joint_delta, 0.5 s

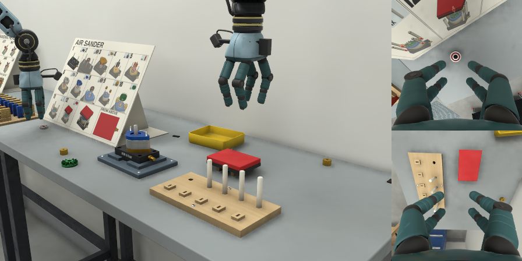R joints 86 62 -109 111 -100 70 -131, 423 -259 1069, 0 0 -100, 100 5 0, 44, tips 18 -30 131, 19 30 131, -19 31 131, -19 -31 131. L joints 75 87 -127 101 -106 39 -97, 290 461 934, 0 0 -100, -49 -87 0, 38, tips 18 27 131, 19 -27 131, -19 -27 131, -19 27 131. Torso joints 932. Base. Camera -238 -785 1258, 67 68 -29, 71 -70 -1

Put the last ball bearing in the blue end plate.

R500500500499499501500500t501499500i500501500m500500500r500500500 L494490498495495490510499i500500500m500499500r500500500 B500500500
